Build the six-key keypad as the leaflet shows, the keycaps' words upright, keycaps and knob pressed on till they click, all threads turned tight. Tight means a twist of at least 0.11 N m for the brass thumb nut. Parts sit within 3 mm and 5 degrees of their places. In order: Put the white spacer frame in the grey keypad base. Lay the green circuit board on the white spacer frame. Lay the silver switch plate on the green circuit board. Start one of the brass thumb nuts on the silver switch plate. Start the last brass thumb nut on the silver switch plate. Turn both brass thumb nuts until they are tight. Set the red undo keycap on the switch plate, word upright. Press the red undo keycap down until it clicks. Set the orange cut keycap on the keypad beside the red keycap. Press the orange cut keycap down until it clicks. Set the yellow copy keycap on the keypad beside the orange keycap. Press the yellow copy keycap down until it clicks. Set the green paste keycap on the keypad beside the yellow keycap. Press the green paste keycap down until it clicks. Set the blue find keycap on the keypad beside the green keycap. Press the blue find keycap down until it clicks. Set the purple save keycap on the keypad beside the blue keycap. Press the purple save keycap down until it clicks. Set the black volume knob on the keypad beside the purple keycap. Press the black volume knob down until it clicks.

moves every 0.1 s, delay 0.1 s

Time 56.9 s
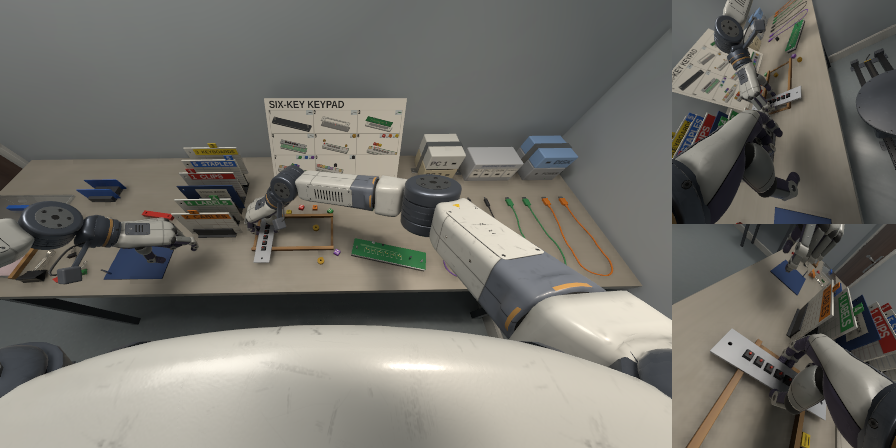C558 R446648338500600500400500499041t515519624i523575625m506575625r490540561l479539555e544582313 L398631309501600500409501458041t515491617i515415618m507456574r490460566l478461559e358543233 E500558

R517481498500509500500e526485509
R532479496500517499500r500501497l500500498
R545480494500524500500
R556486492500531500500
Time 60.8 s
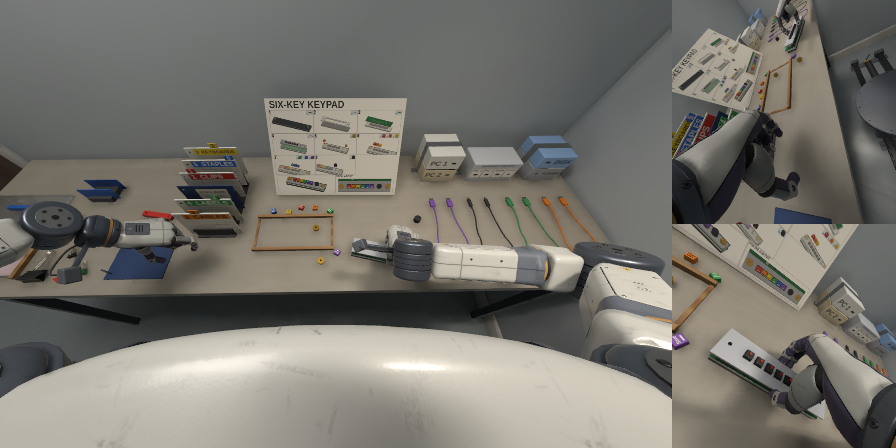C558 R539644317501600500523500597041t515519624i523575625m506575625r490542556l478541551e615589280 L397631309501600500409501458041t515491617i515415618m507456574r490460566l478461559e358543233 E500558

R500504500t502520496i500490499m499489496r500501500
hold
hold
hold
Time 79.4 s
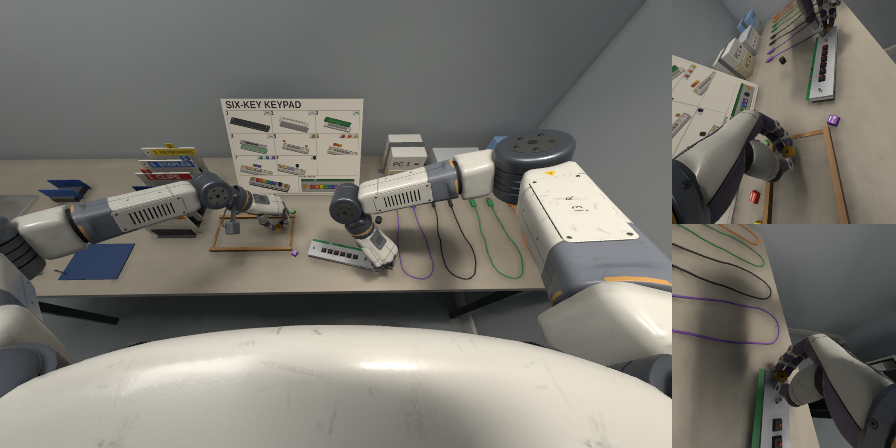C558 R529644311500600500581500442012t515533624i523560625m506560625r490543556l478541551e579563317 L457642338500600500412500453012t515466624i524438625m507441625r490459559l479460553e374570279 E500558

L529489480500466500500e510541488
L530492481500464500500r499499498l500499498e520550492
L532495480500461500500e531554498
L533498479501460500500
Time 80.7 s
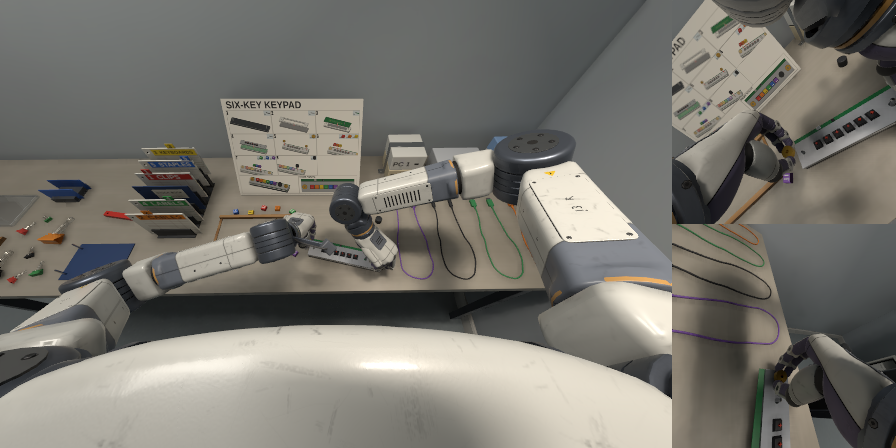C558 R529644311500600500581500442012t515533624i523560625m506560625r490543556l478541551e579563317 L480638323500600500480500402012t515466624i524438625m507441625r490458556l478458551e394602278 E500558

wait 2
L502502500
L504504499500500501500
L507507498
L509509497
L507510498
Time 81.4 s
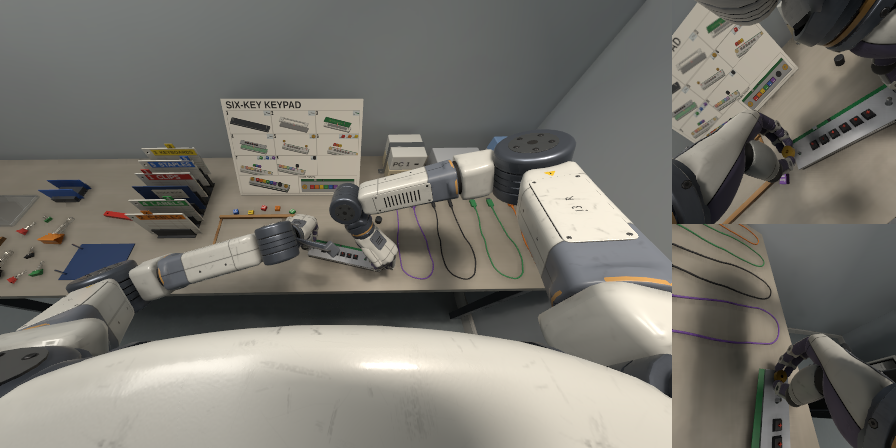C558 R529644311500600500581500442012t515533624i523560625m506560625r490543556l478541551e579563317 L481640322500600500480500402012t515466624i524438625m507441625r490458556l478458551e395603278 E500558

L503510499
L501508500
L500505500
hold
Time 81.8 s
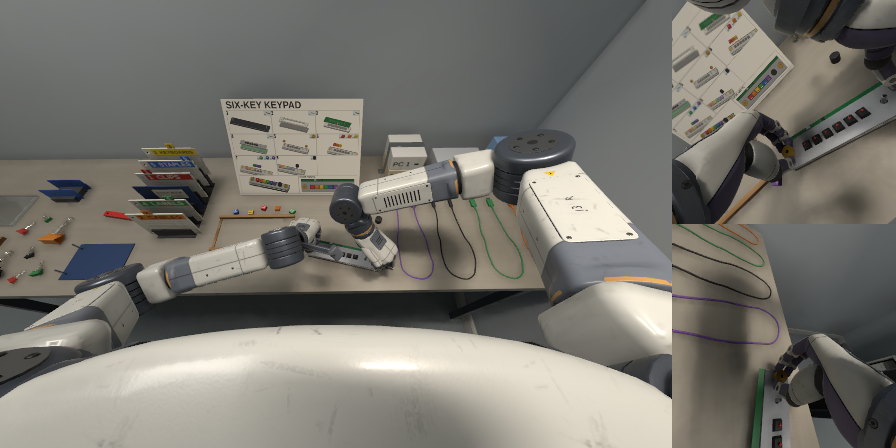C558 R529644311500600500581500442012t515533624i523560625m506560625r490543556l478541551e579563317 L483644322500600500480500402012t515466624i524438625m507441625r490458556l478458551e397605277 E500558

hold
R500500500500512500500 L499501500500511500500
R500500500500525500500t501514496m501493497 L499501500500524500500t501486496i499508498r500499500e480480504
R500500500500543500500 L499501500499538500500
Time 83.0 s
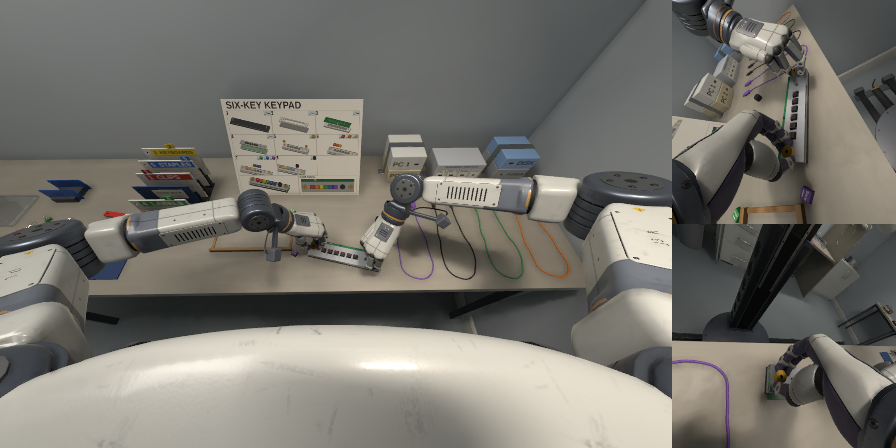C558 R530644311501600500425500434012t515533624i524560625m507560625r490543556l478541551e613567296 L483644322499600500401499485012t516466624i524438625m506441625r490457556l478458551e385580289 E500558

R500500500501554501500 L500500499500535499500
R500500500500546501500 L499501499500539500500
R500500500500539500500 L500501499500543500500
R500500500500534500500 L500501500499549500500
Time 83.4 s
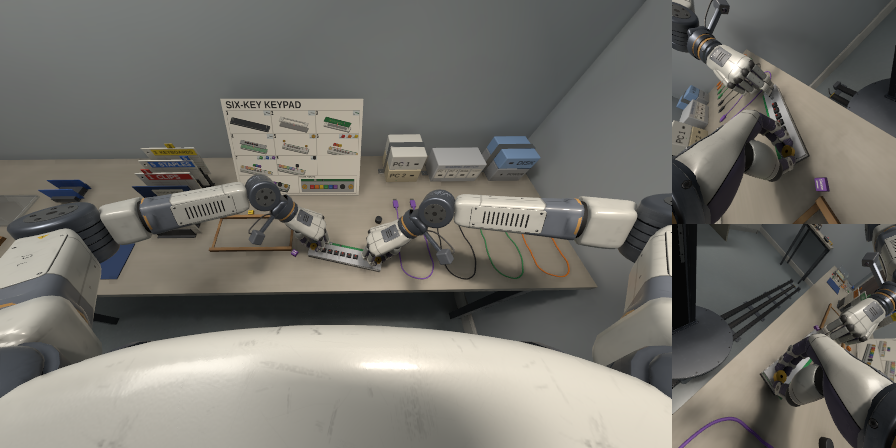C558 R530644311500600500400500493012t515533624i524560625m507560625r490543556l478541551e623565285 L483644323500600501407499536012t515466624i524438625m506441625r490457556l478458551e392579296 E500558

R500500500500531500500 L500501500499554500500
R499500499500530501500t503515495 L500500500500558500500e544496531
R499500499500529500500 L500500499500559500500
R499500499500531500500 L500501499500560501500
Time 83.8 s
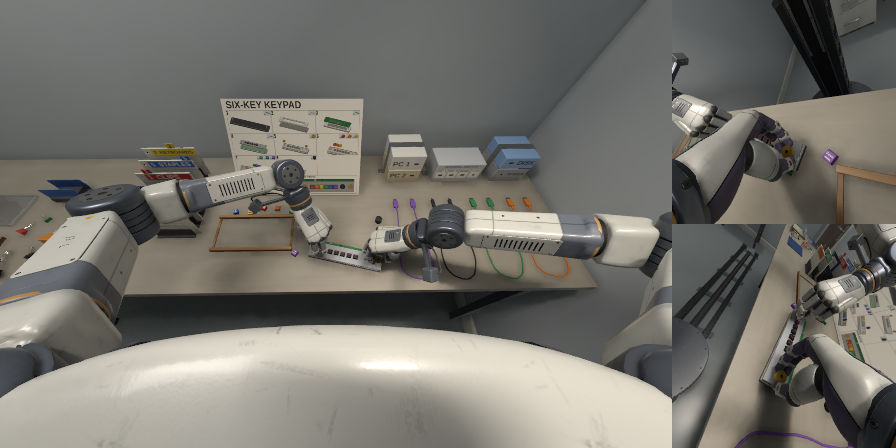C558 R529644311500600500406500533012t514533624i524559625m507560625r490543556l478541551e626568279 L483644322500600500456500590012t515466624i524439625m506441625r490457556l478458551e408579307 E500558

R499500499500534500500 L500501499500560501500
R499500500500538500500e497526487 L500500499500560501500e544489519
R499500500500542500500 L500500499500560500500e539484517
R499500500500549500500 L500500499500560500500t501485495i498507497m500505498e535476516
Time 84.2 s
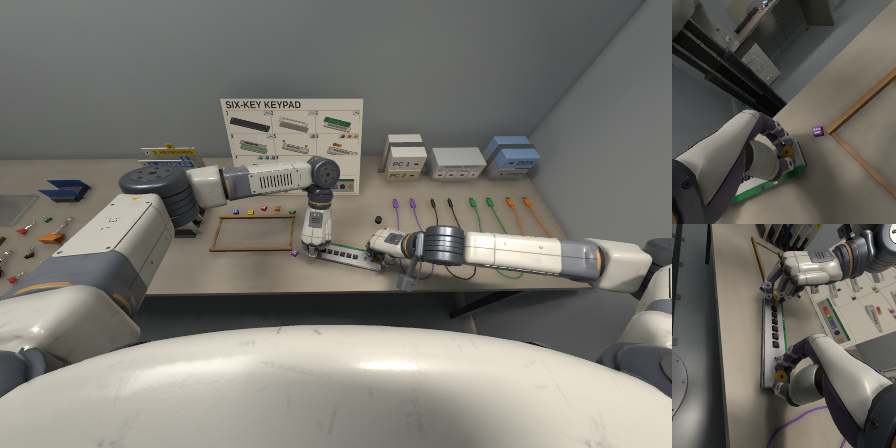C558 R529644311500600500433500574012t515533624i524559625m507560625r490543556l478541551e625578274 L483644322500600500536500593012t515467624i524439625m506441625r490457556l478458551e425575315 E500558

R499500500500552500500 L499500499500557500500
R499500500501547500500 L499500500500548500500e521482509
R499500500500536499500m499493497 L499500500500535500500
R499500500500521499500t504515495 L499500500500520500500
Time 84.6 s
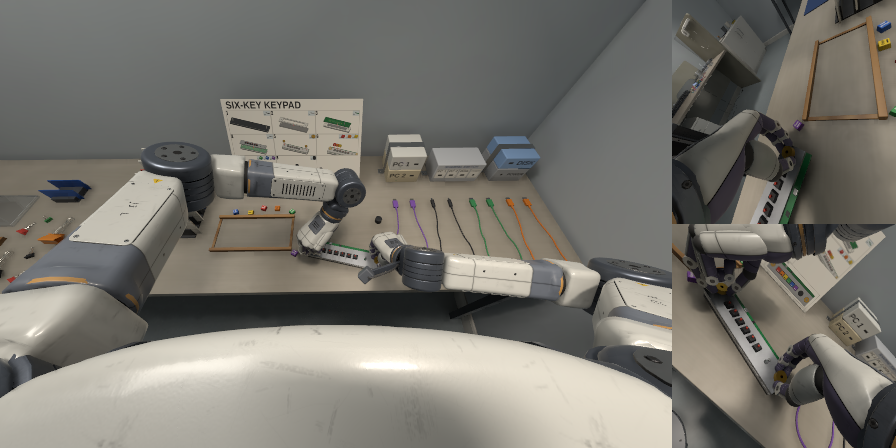C558 R529644311499600500488499599012t515533624i524559625m507560625r490543556l478541551e616593274 L483644322500600500586500551012t515467624i523439625m506441625r490457556l478458551e434568319 E500558

R499500500
hold
hold
R499499500500499499500t501508498i499496499m500497499 Lt500492498i500504499m500503499
R499499500500496499500t499500500i500499500m500500501 L500500500500496500500t500501500i500501500m500501500
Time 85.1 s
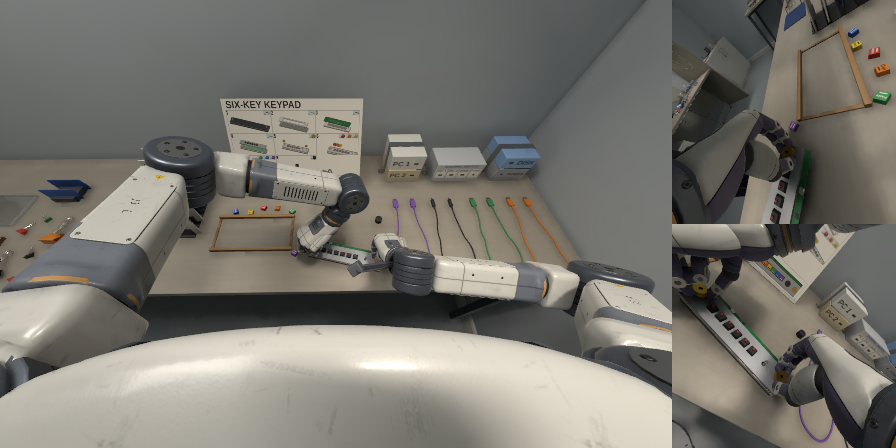C558 R529644311499600500495500600012t516533624i523560625m506560625r490543556l478541551e614595274 L483644322500600500589500545012t515467624i523439625m506441625r490457556l478458551e434567319 E500558

R499498500500488499500t500498500i500502500m500502500e509486502 L500498500500487500500t500502500i500498500m500498500
R499496500499477500500t500497500i500504500m500504500 L500497501500476500500t500504500i499496500m500496500
R500495500499463500500m500503499 L500495501500460500500
R501494500499452500500i500502500 L499494501500448500500i500498500
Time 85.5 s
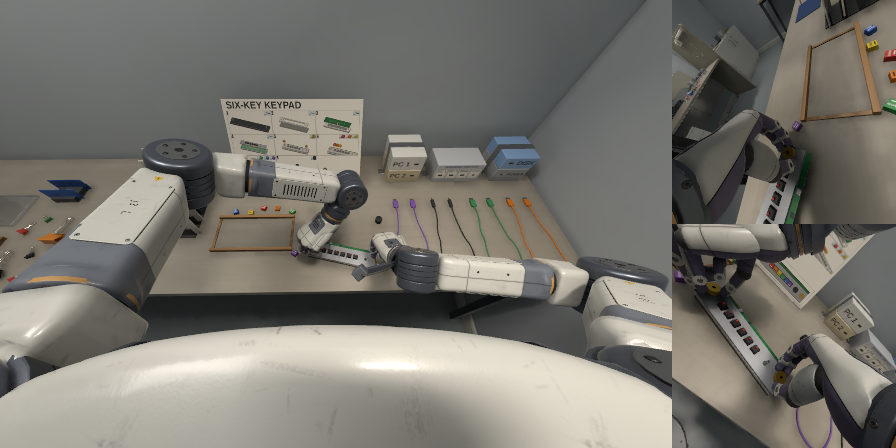C558 R529643311500600500474500596018t515530624i524563625m506563625r490543556l478541551e620587274 L484644322500600500577500563019t515470625i523436625m506438625r490457556l478458551e432570318 E500558

R501495500500450500500t500499500i500501500m500501500r500499502l500499502 L499495501500441500500i500501500m500498500r500502502l500501501e467508491
R500496500500453501500r500500504l501498505 L499497500500439500500m500498500r500503504l501502505e462507489
R500499500500459501500i500501500r500499504l500499504 L499499500500439500500i501500500r500502506l500501504
R501499501499463501500m500501500r500497504 L500499500500439499500m500499500l501502504
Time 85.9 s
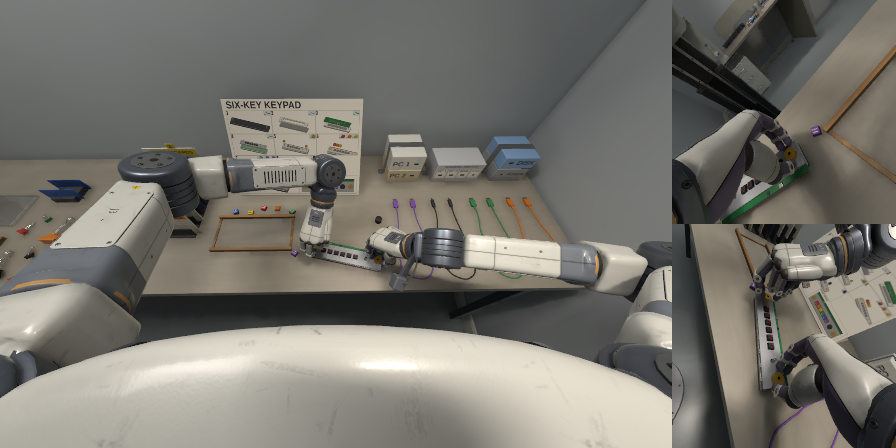C558 R529641311501600500421501561021t515529624i524564625m506564625r490543559l478540554e627573275 L483641322499600500509500600021t515472625i523436625m506435625r490460559l478460554e418573314 E500558

R501500501499467500500r500497504l500500502e498474518 L499500500500439499500l501501504e450505476
R501500501500470500500r500499505 L499500500501439499500r500500502l501500504
R500500501500471500500 L499500500501441500500r500500502
R500500500500471500500l500500502 L500500499500443500500r500500502
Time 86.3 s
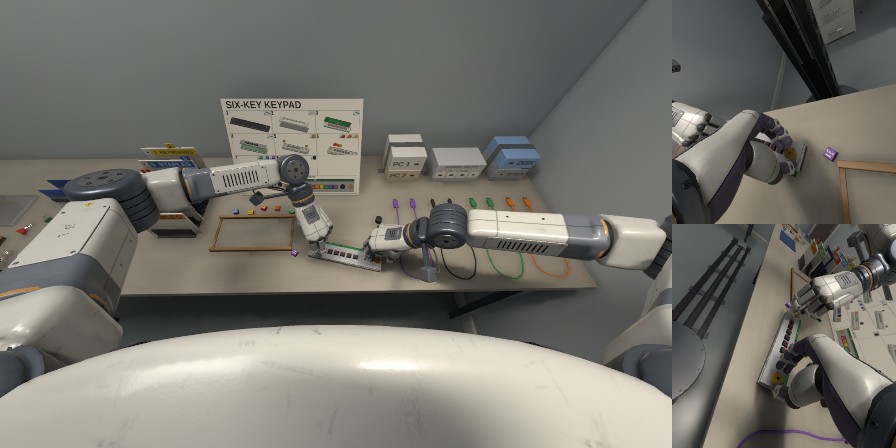C558 R530642311501600500402501521021t515529624i524565625m506565625r490540565l478540557e625565282 L483642323499600500432499574022t515472625i524435625m506435625r490460563l479461558e399575304 E500558

R500500500499469500500 L500499499500449499500r500500502l500500501e464494475
R500500500499465500500 L500499499501454499500r500500502
R500500500499459500500l501500501 L500499500501461499500
R500500500500452500500 L500500499501465499500
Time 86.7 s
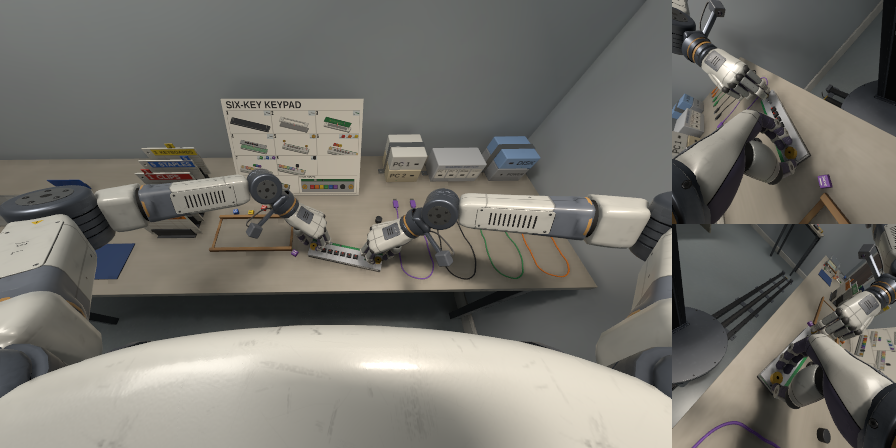C558 R530641311501600500403501477021t515529624i524565625m506565625r490540566l478540558e620564290 L483641323499600500401499515022t515472625i524435625m506435625r490460566l479461560e387572296 E500558

R499500500500445501500e467504533 L500501499500468500500
R499500500499440501500 L500500499500469500500
R499500501499437500500 L500500500500469499500
R499500501500437499500l500499501e451500535 L500500499500468500500
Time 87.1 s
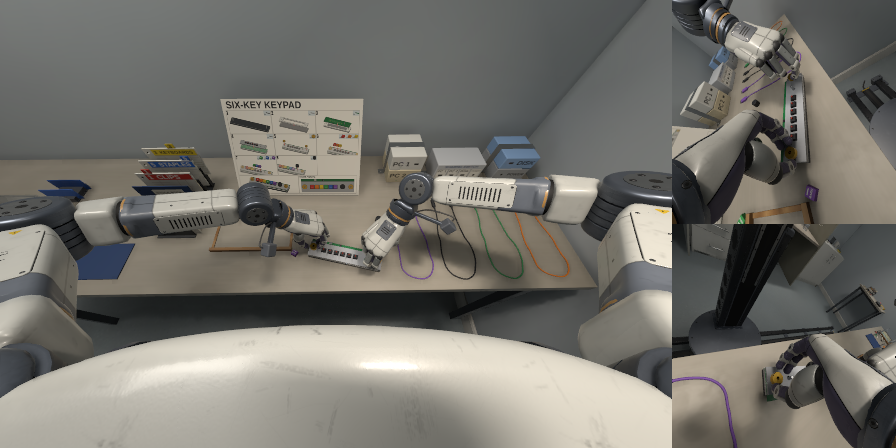C558 R530641311500600500445500417022t515529624i524565625m506565625r490540566l479540559e606566302 L483642322499600500404499471022t515472625i524435625m506435625r490460566l479461560e384575290 E500558

R499500500500437499500 L500500499500464500500
R500500500500436499500e453494527 L501500499500460500500
R500501500500436500500 L500500500501454500500
R501502501501438500500e461490518 L500501500501451500500
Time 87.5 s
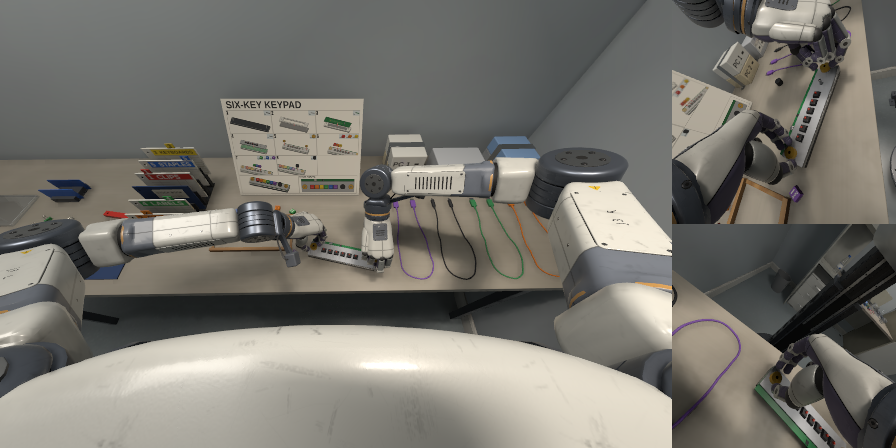C558 R529641311500600499527499404022t515529624i524565625m506565625r490540566l479539560e588564313 L483642322500600499429499429022t515472625i524435625m506435625r490460566l479461560e386586285 E500558

R501507500501448499500 L501506500501455500500
R500510500500461499500 L501510500501465500500
R500509500500478499500 L500509500500479501500
hold
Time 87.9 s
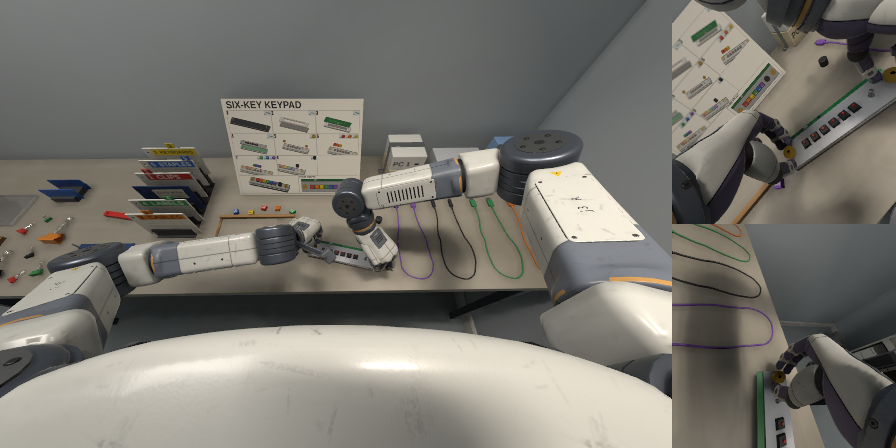C558 R529644311500600500580499440022t515529624i524565625m506565625r490540566l479539560e579563317 L483644322501600500477500403022t515472625i524435625m506435625r490460566l479461560e395598283 E500558

hold
L501500500
hold
Rt500505500i500496500m500496500 Lt500494500i500504500m500505500
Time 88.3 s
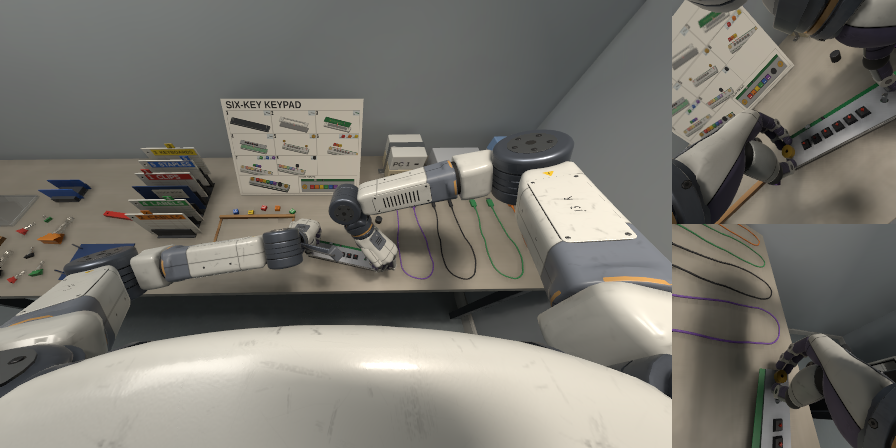C558 R529644312501600500582499442022t515529624i524565625m506565625r490540566l479539560e578563317 L483644322500600500481500402022t515472625i524435625m506435625r490460566l479461560e395599284 E500558

R500500500500501501500 L500501500500502500500
R500500500500502501500t500505500i500496500m500495500 Lt500494500i500504500m500505500
R500500500500503500500t499500500i500495500m500501500 L500500500500503500500t500499500i499499500m500505500
R500500500500508500500t500505498i500498499m500498499l500500499 L500500500500507500500t500496498i499502499m500502499
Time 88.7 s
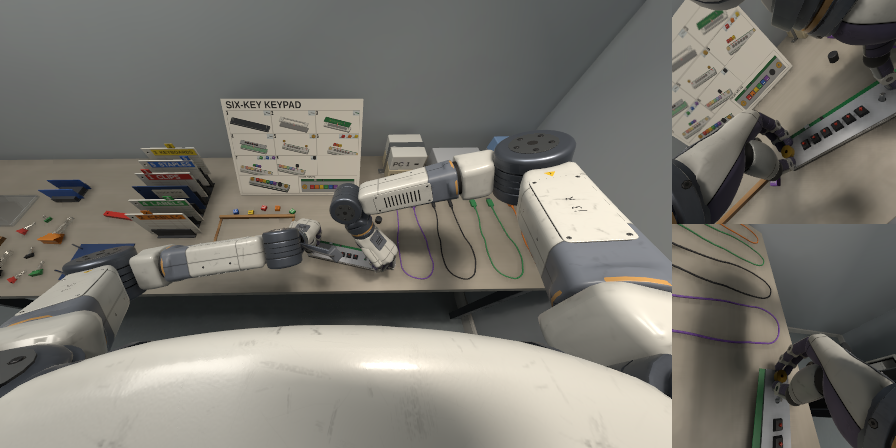C558 R529644311500600500580500440015t515532625i524561626m506563626r490540566l479539560e579563317 L483644322500600500478500402015t515468625i524437625m507440626r490460566l479461560e395598284 E500558

R500501500500516500500t501512496i499496498m500495497r500500497l501501498 L500501500500516500500t501489497i499505499m500504498r500500498l500500498
R500501500500531500500m500495498l501500497 L500501500500528500500t501487496i499506498m499504497r500500497l501500497e480476502
R500500500500547500500t501508498r500500497l501501497 L500500500500541500500r500500497
R500500500500558501500t502509497i499495499r500500497e534507485 L500500501499547500500r500500497l501499497
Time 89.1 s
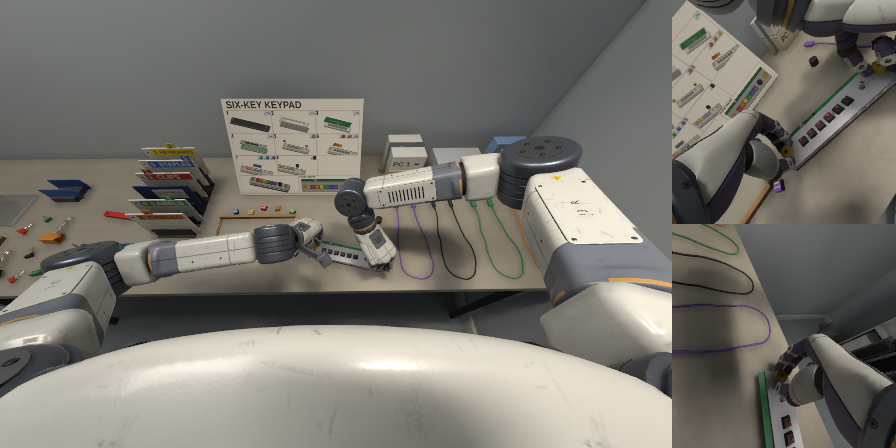C558 R529645312501600500552500415013t515534624i524561625m507562625r490540563l479539557e585566314 L483645322499600500446500416012t516466624i524438625m506440625r490460563l479461557e388590284 E500558

R501500500500563501500r500500497l500500498 L500500501499546500500t500488496i499506498m500505498r500500497
R500500500500563500500r500500497l500500498 L500500501500541499500t500486496i499507499m500506498r500500497l500500498
R500500499500564500500r500500497l500500498e547503471 L500499501500537499500t500485495i499508498r500500497l500500498
R500500499500563500500l500501498 L500499501500534499500l500500498
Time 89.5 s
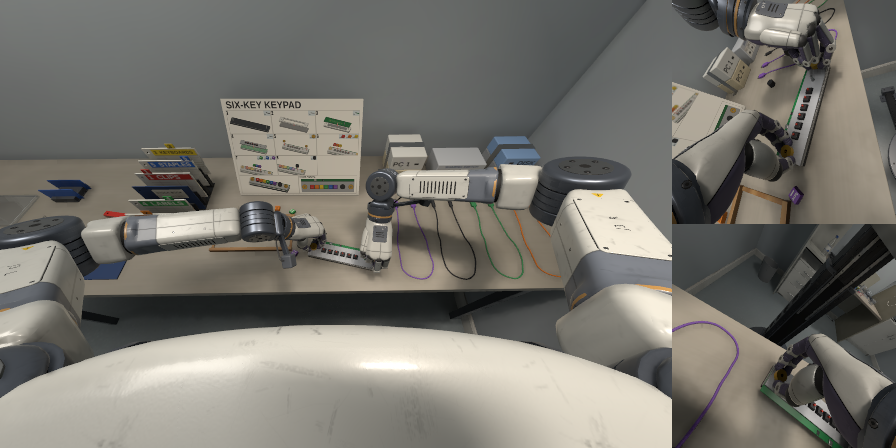C558 R529645312501600500470500405013t516533624i524561625m507561624r490540560l479540554e601568305 L483645322499600500409499459012t515466624i524438625m506440625r490460560l479460554e384577290 E500558

R500500499500563501500t500511497r500501497l500501498 L500500501500532500500r500499497l500499498
R500500499500560501500t500510497l500501498e542496464 L501500501500530500500l500499498
R500500499501556501500t501512497i499495498 L501500500500530500500
R499500500501550500500t502514496i499494498m499496499r499501499l500501499 L500500500499533500500
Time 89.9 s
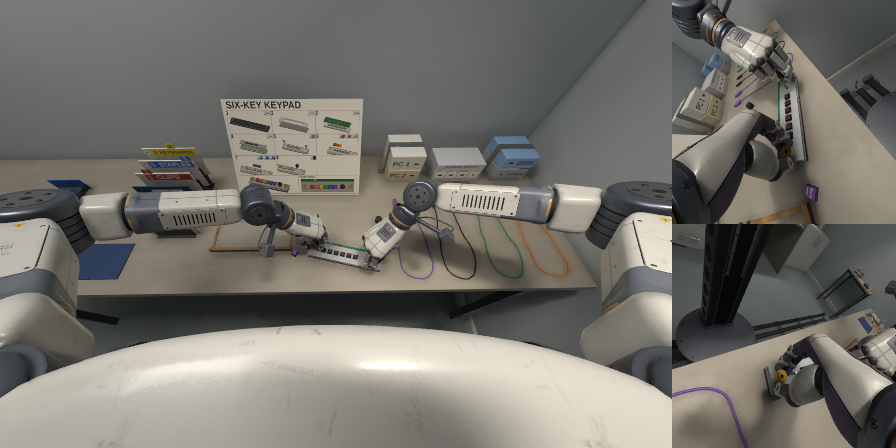C558 R530644311501600500409501458013t514533624i524560625m507561624r490541557l478541552e618566292 L483645323499600501400499499012t515466624i524438625m506441625r490459557l478459552e387570296 E500558

R499500500500543500500t503515495m499495498 L500500500499538500500r500499499l500499499
R499500500500536501500r500502499 L501500500499544500500
R499500500500532501500 L501500500500550500500
R499500500500530500500i498494498 L501500500500555500500t499485495r499498499e540502526
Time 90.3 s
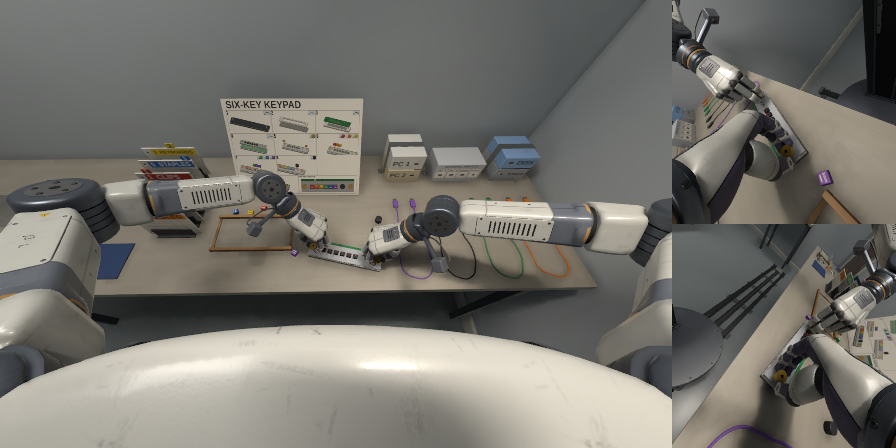C558 R530644311500600500400500509012t515534624i524560625m506561624r490543556l478542551e624565283 L483645323499600500416499554012t515466624i524438625m505441625r490459556l478458551e396572303 E500558

R499500500500529500500 L501500500500559500500
R499500500500530500500 L501500499499562500500e551496528
R499500500500532500500 L501500499499563500500
R498500500500536499500 L501500499500563501500
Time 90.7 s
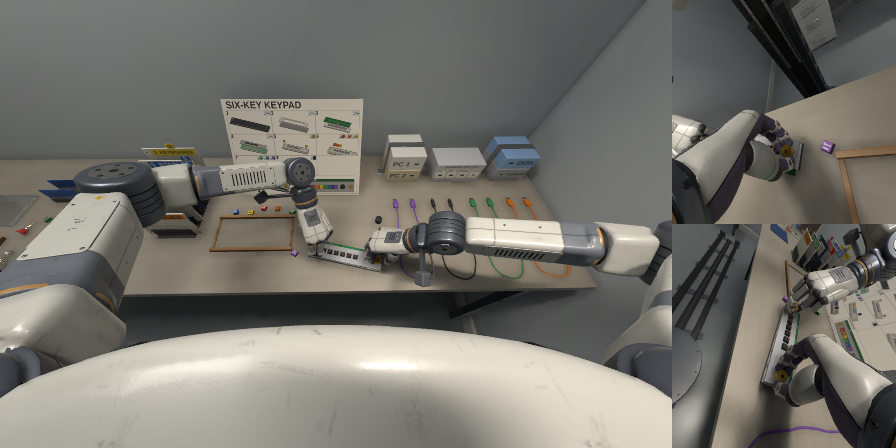C558 R530644311500600499412500548012t515534624i523560625m505561624r490543556l478542551e626571277 L483645323501600500481500598012t515466624i524438625m505440625r490457556l478458551e414572313 E500558

R498500500501540499500 L501500499501563501500e548491517
R498500501501546499500 L500500498501563501500
R499500501501552500500e478541500 L500500499500562501500e536486510
R499500501501551500500 L500500499500556501500
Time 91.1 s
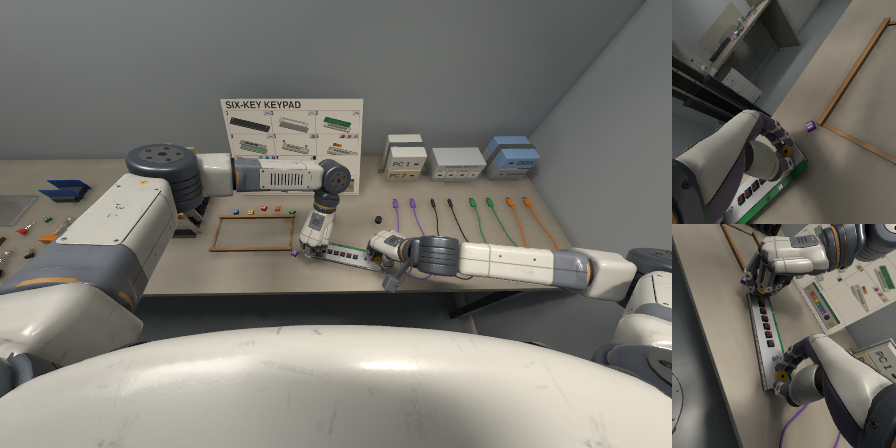C558 R529645311500600499455500589012t514534624i523560625m505561624r490543556l478542551e622585273 L483645322500600500561500579012t515466624i524438625m506440625r490457556l478458551e430568318 E500558

R499499501501542499500 L500500499500545501500
R499499501500528499500 L499499499501530500500
R499499501500514499500 L499500500501515500500
hold
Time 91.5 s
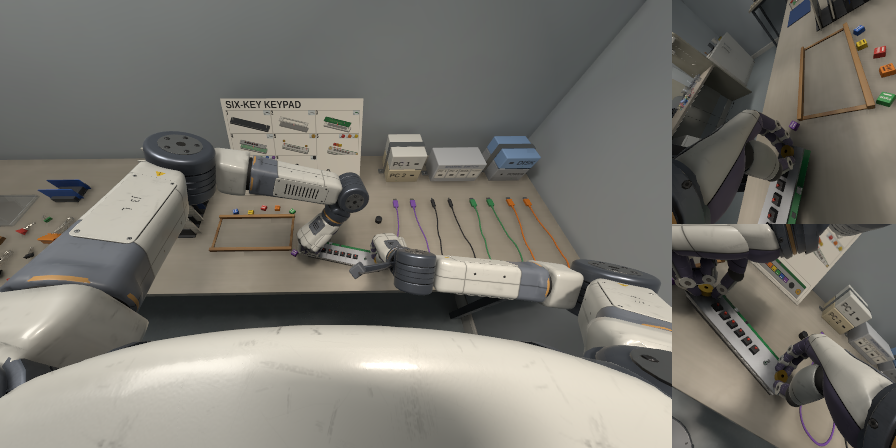C558 R529644311499600500494500600012t515534624i523560625m505561624r490543556l478542551e614595274 L484645322500600500589500545012t515466624i524438625m505440625r490457556l478458551e435565319 E500558

R500500500500501499500
Rt503512497i499494498m501497499
Rt502507498i499496499m501498500 Lt500489497i499506499m500505498
R500499501500499499500t500502500i500499500m500499500 L500499500500499500500t500496499i500502499m500502499
R500499501500496500500t500499500i500501500m499501500 L500499500500496500500t500501500i500499500m500499500
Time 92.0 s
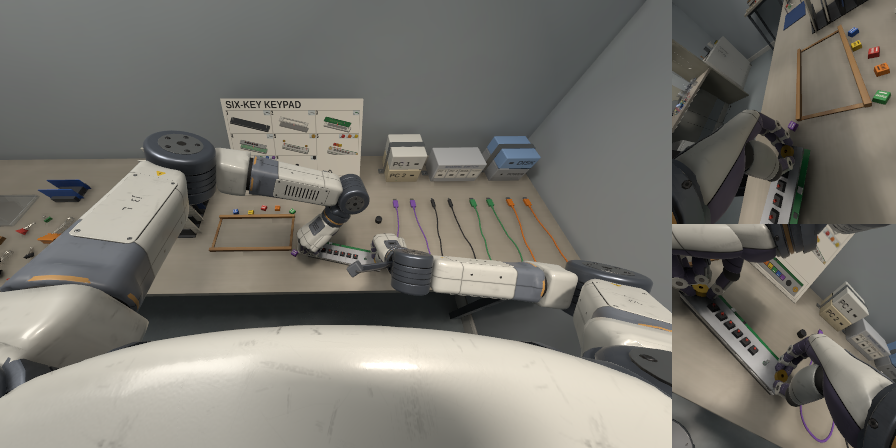C558 R529644311500600500495500600013t515533624i523561625m506562625r490543556l478542551e614595275 L484645322500600500589500545012t514466624i524438625m505440625r490457556l478458551e435565320 E500558

R500497500500488500500t500497500i500503500m499503500 L500497500500488500500t500503500i500497500m500497500
R500495500500477500500 L500494500500477500500t500504500i500496500m500496500e493501499
R500493500499463499500 L500493500500460500500e484503497
R501493500499452500500r500499501l500499501 L500493501500447500500t500502500i499500500r500501502l500501501e475507494
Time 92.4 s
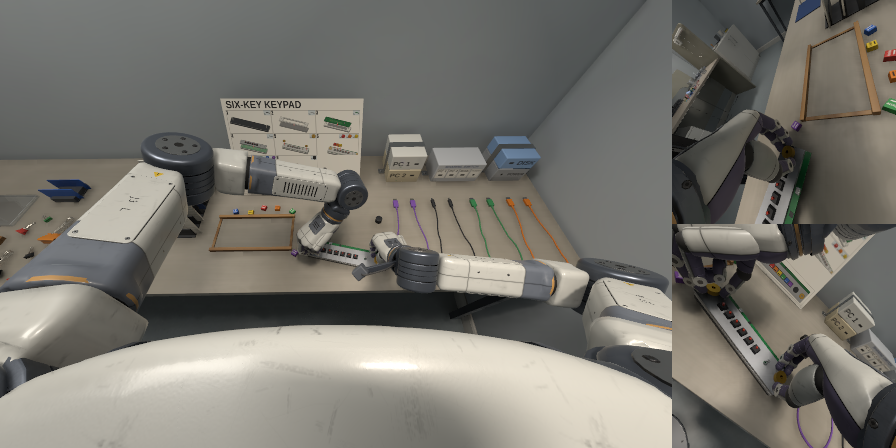C558 R529643311500600500474500597019t515530624i523564625m505564625r490543556l478542551e620588274 L484643322500600500578500563019t514470624i524434625m505436625r490457556l478458551e432566319 E500558

R501495500500450501500t500499500i500501500m501500500r500499502l500500502 L499495501500439500500r501503503l501502505e466510491
R500497500500454501500r500498506l500499503 L499497501500439500500t501501500i500501500m501499500r500502506l500501503e460509488
R500499500500459500500m501501500r500500505 L498500500500438499500r500501504l501501505
R501499501499463500500t500499500r500499503l501498505 L499500500500438499500l501501504e450506480
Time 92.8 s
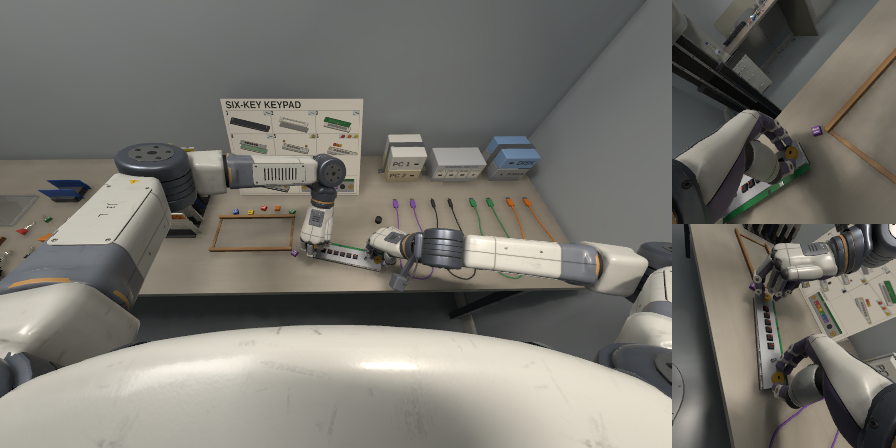C558 R529641311501600500421501561020t515530624i523565625m506565625r490541560l478541554e626573276 L484641322499600500508500600021t515471624i524435625m506435625r490460560l478460555e418570315 E500558

R501500501499467501500r500500502 L498500500500438499500r500500502
R500500501499469501500r500500502l500500503 L499499500500439500500r500500502l500501502
R500500500500471501500r500500502l500500502 L499500499500440500500r500500502e452499472
R500499500500471500500r499500502 L500500500501443499500r500500502l500500501
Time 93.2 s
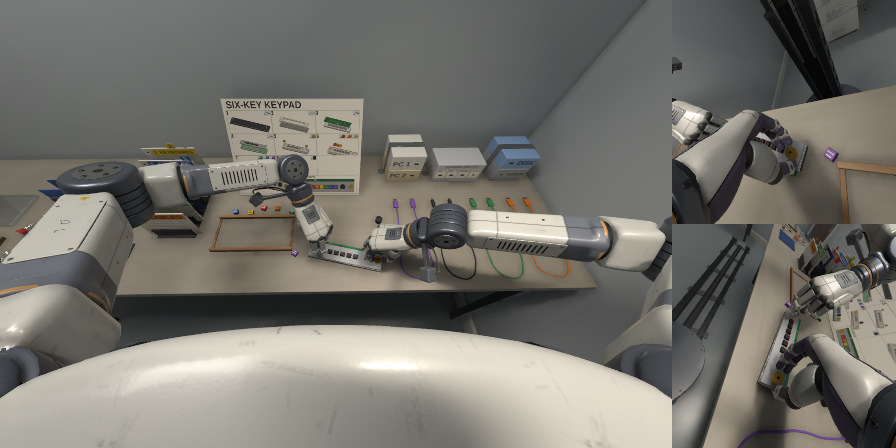C558 R530641311501600500402501521021t514529624i523565625m506565625r490541563l478540558e625565282 L483641323499600500431499572022t515471624i524435625m506434625r490460563l478461559e399571305 E500558

R500500500500469500500 L499500499501449499500r500500502
R500500500500465500500r500500502 L500500498501456499500r500500502e474493481
R500500501499459500500 L500500499500462499500
R500500501499452500500r500499501e474503529 L501500499500467499500
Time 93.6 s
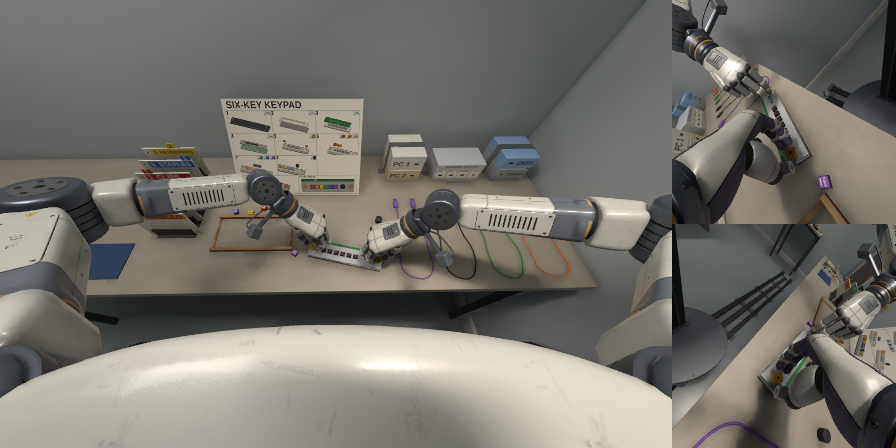C558 R530641311501600500403501477021t514529624i523565625m506565625r490541565l478539559e620565289 L483642323499600500401499513022t515471624i524435625m506434625r490460565l478461559e388568298 E500558

R499500500499445500500 L500500499500470500500
R499500500500440501500 L500500499500471500500
R499500500500437501500e456502536 L499500499500470500500
R499500500500436500500 L500500499500467500500
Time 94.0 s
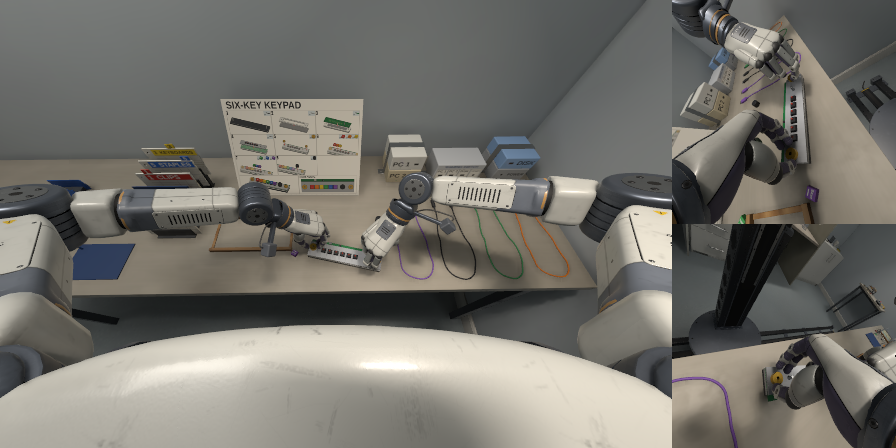C558 R529642311500600500444500417021t514529624i523565625m506566625r490540566l478539559e606567302 L483642322499600500404499472022t515471624i524435625m506434625r490460566l478461559e384571293 E500558

R500500501500436499500e451496532 L500500500500464500500
R500500500500436499500 L500500500501460500500
R500501500500436499500e455492523 L500500500501454500500
R500502500500438499500 L501501500501450500500
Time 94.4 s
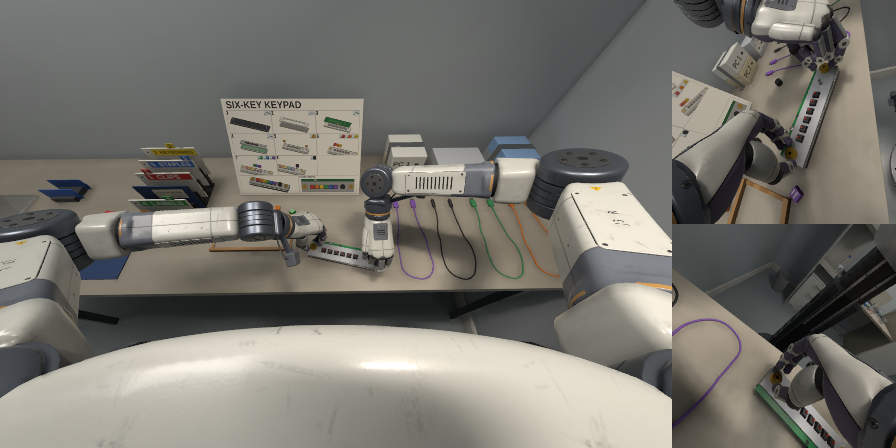C558 R529641311499600499527500404021t514529624i523565625m506566625r490540566l478539559e588565313 L483642322499600499429499429022t515471624i524435625m506434625r490460566l478461559e386583288 E500558

R500506501501449499500 L501505501501455500500
R500510500500462500500 L501510500501465500500e525530500
R500509500500478500500 L501509500500479501500
hold
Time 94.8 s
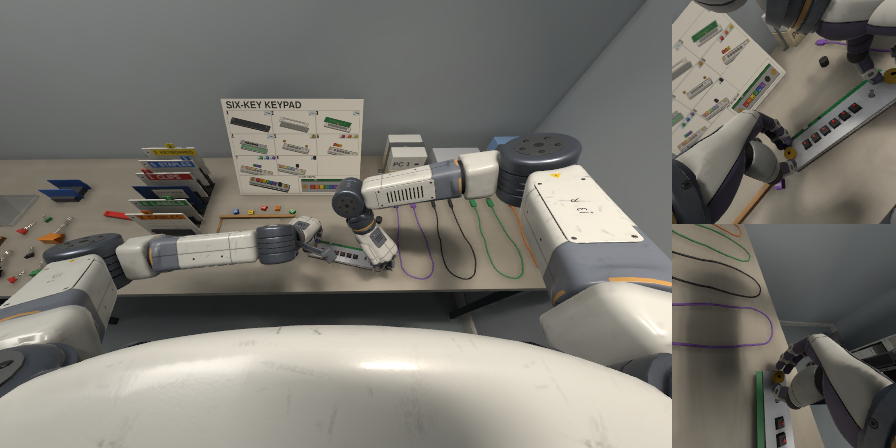C558 R529644312500600499579499439021t514529624i523565625m506566625r490540566l478539559e579564316 L483644322501600500477500403022t515471624i524435625m506434625r490460566l478461559e394594287 E500558

R500501500 L500501500
hold
hold
R500500500500501500500t501504500i500495500m500495500 L500500500500501500500t500495500i500505500m500505500
R501501500500502500500 L500501500500502500500
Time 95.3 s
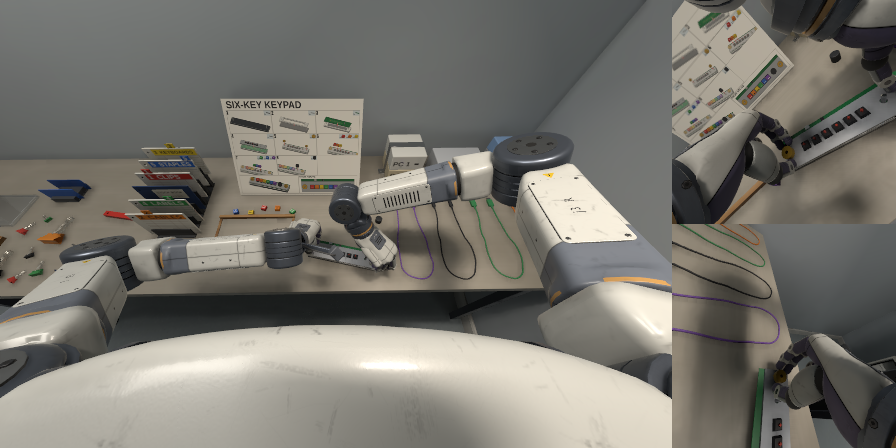C558 R529644312500600500582500442021t514529624i523565625m506565625r490540566l478539559e579564317 L483644322500600500481500402022t515471624i524435625m506435625r490460566l478461559e395595287 E500558

R500501500501503500500t500504500i500495500m500495500 L500501500500503500500t500495500i500505500m500505500
R500500500501504500500t501500500i500499500m500499500 L500500500500504500500t500500499i499500500m500505500
R500500500500512500500t501506499i500497499m500497499r500500499e504499499 L500500500500511500500t500498499i499502499m500501499
R500501500500522500500t501512496i499494498m500495497r500500497l501500497 L500500500500521500500t501492497i499505498m500503498r500500499l501500499
